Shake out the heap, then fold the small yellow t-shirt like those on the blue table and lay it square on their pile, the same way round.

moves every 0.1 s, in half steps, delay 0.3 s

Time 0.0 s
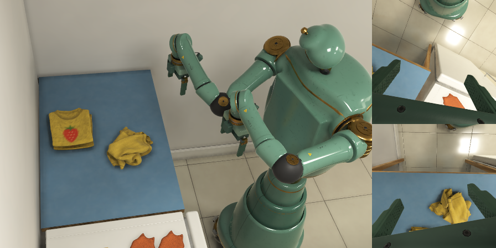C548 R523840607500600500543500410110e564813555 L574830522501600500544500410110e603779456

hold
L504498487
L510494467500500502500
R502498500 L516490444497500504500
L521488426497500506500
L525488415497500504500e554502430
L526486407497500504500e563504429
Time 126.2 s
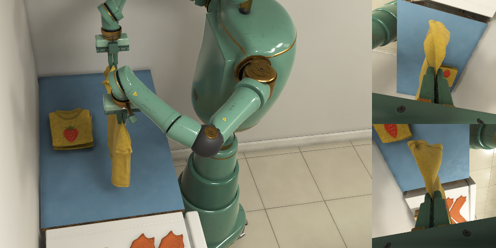C548 R461783560504598480598500521003e478735640 L474783499496598520402500479003e537746450

hold
R498500500 L498500500
R486506500499502506500 L486506500499498506500
R470512497498502514500 L470512497496498513500
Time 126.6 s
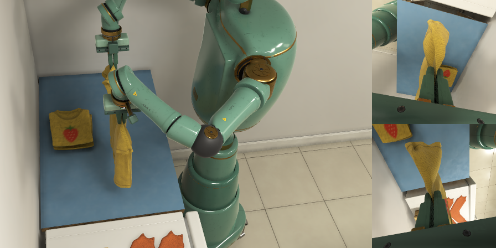C548 R461783560504598480598500521003e478735640 L474783499496598520402500479003e537746450

R456518497497502518500 L456518497495498515500
R446522495497504518500 L446522495495496517500
R438526496497504516500 L438526494495496517500
R432528493497504516500 L432528493495496517500
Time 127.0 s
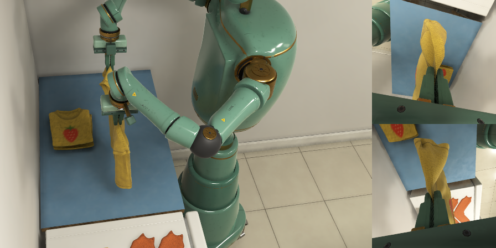C548 R455785559496598479598508520003e478737640 L468786499489598518403493478003e535748451

R428532494497504518500 L428530492495496517500
R424532493497504518500 L424532493495496519500
R422532493497504518500 L422532493495496519500
R422532493497502520500 L422534493495496517500
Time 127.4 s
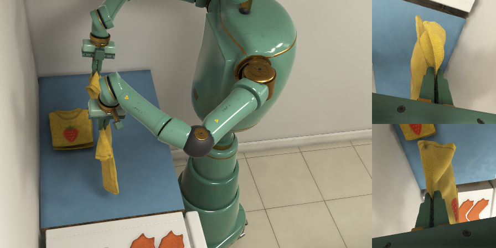C548 R441792558485596478597519517003e478743637 L454792497477596515405481476003e530753455

R422532493495502519500 L422532491495496517500
R424532493495504519500 L424530491495498519500
R428530492497504518500 L428528494495498519500
R434524493497504518500 L434526493495496519500
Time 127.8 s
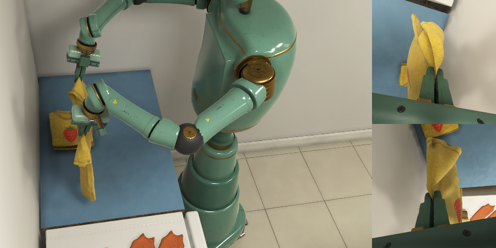C548 R425799557473593476594531514003e477749631 L438799496466594511408470474003e523758463

R442520494497504520500 L442522494495496519500
R450518496497504520500 L450518494495496517500
R460514497497504518500 L460512495495496517500
R470508497497504518500 L470508497495496517500
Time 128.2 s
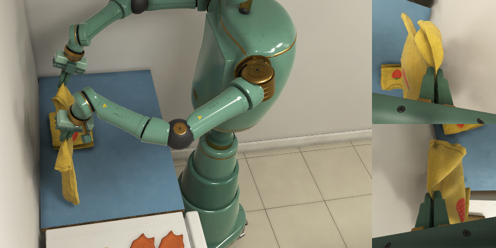C548 R411805556461589475590542511003e478754625 L424805494455589507413458474003e518762470

R484504499498502512500 L484504497496498511500
hold
R500498500
hold
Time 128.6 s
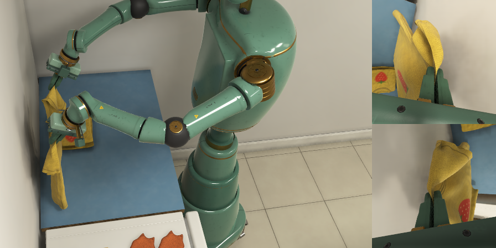C548 R404807555452584475585552509003e479757622 L417807493446584503418449473003e517765473

hold
hold
L502498500500500502500
hold
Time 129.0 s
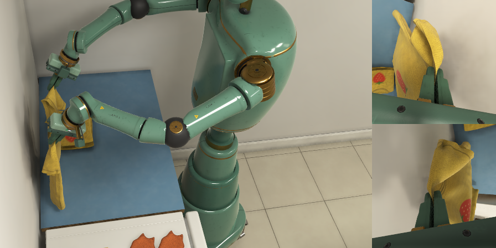C548 R404807555451584475585552509003e479757622 L417807493446584503419448473003e517765473

hold
hold
hold
hold
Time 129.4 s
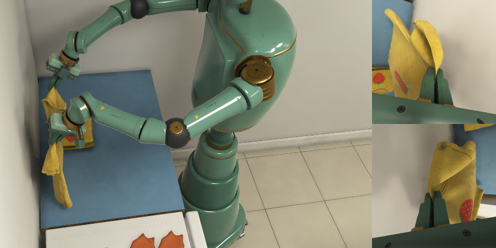C548 R404807555451584475585552509003e479757622 L417807493445584503419448473003e517765472

hold
hold
hold
hold
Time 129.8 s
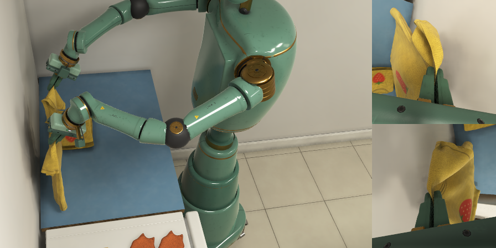C548 R404807555451584475585552509003e479757622 L417807493445584503419448473003e517765472

hold
hold
hold
hold
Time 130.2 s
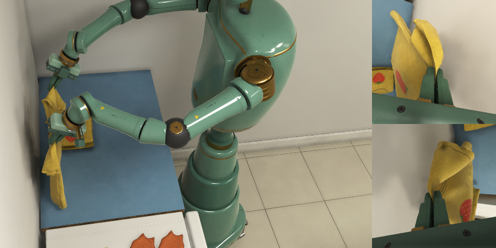C548 R404807555451584475585552509003e479757622 L417807493445584503419448473003e517765472

hold
hold
hold
hold
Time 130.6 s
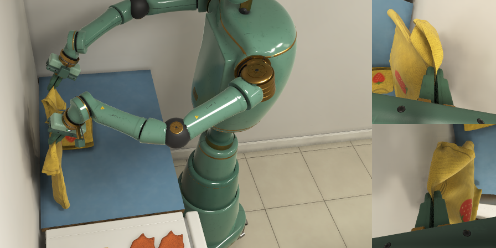C548 R404807555451584475585552509003e479757622 L417807493445584503419448473003e517765472

hold
hold
hold
hold
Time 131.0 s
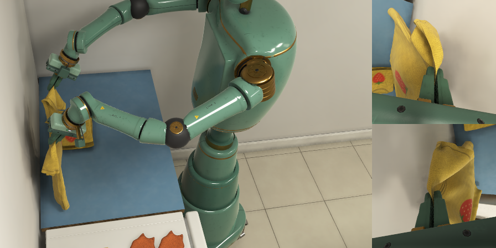C548 R404807555451584475585552509003e479757622 L417807493445584503419448473003e517765472

hold
hold
hold
hold
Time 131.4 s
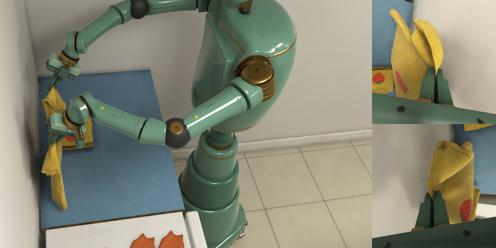C548 R404807555451584475585552509003e479757622 L417807493445584503419448473003e517765472

hold
hold
hold
hold
hold
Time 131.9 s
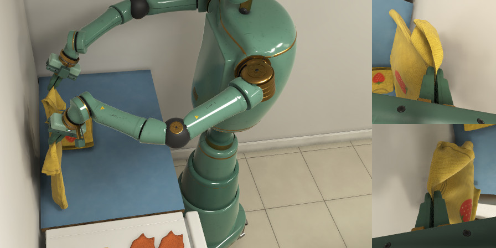C548 R404807555451584475585552509003e479757622 L417807493445584503419448473003e517765472

hold
R514510502 L511510504
R526522504 L525522506
R535534508e500510535 L537532508
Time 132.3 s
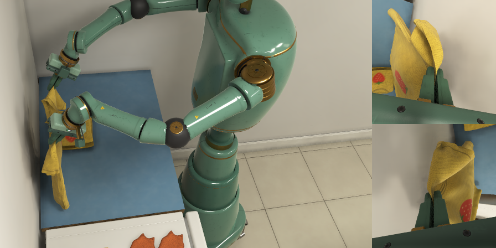C548 R404807555451584475585552509003e479757622 L417807493445584503419448473003e517765472

R541538509 L543538509
R547546512 L547546510
R553552513498498498500 L551552511500502498500
R559558512 L557558514501502496500
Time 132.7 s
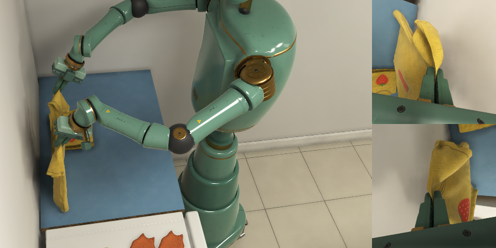C548 R410814556451583475585552509003e479759629 L423813495445583503419448473003e522769468

R563564513500500498500 L562564515
R566568515501500496500 L566570515
R570572516 L571572514500500498500
R572576516 L572574516501502496500
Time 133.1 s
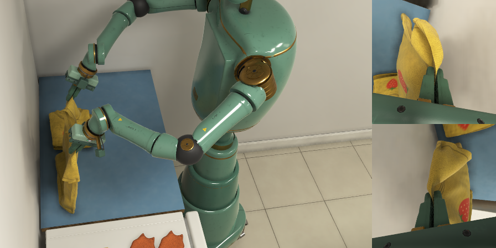C548 R422826559452584474585552509003e480765636 L435826498446584504418449474003e530775463

R574576517502500498500 L574576517
R572574516503500496500e517538517 L572576516500500498500
R573574514501498496500e518538515 L573574514500500498500
R569570514e520540514 L568570516
